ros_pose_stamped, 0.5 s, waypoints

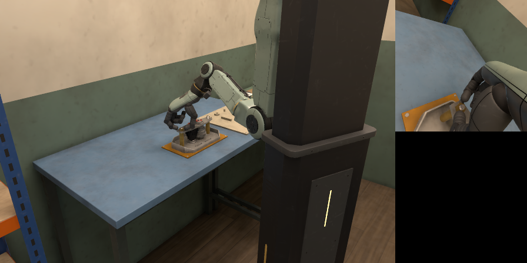R 469 126 77, 1 -1 -100, 50 86 0, 9, tips 22 36 129, 23 76 130, 8 52 89, -13 49 80. Base. Camera -642 552 593, 83 -37 -40, -42 -91 -2
pose: {position: {x: 0.4686, y: 0.1262, z: 0.0766}, orientation: {x: 0.260, y: 0.966, z: -0.002, w: 0.004}}
gripper: {position: 0.0093}
thumb: {thumb_x: 0.0222, thumb_y: 0.0359, thumb_z: 0.1291}
index: {index_x: 0.0235, index_y: 0.0764, index_z: 0.1302}
middle: {middle_x: 0.0083, middle_y: 0.0522, middle_z: 0.0889}
ring: {ring_x: -0.0133, ring_y: 0.0488, ring_z: 0.0797}
base: {forward: 0.0000, left: 0.0000, turn_left: 0.000}

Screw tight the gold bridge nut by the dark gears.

pose: {position: {x: 0.4694, y: 0.1262, z: 0.0768}, orientation: {x: 0.163, y: 0.987, z: 0.001, w: -0.001}}
gripper: {position: 0.0088}
thumb: {thumb_x: 0.0222, thumb_y: 0.0360, thumb_z: 0.1292}
index: {index_x: 0.0234, index_y: 0.0764, index_z: 0.1307}
middle: {middle_x: 0.0083, middle_y: 0.0526, middle_z: 0.0886}
ring: {ring_x: -0.0133, ring_y: 0.0488, ring_z: 0.0798}
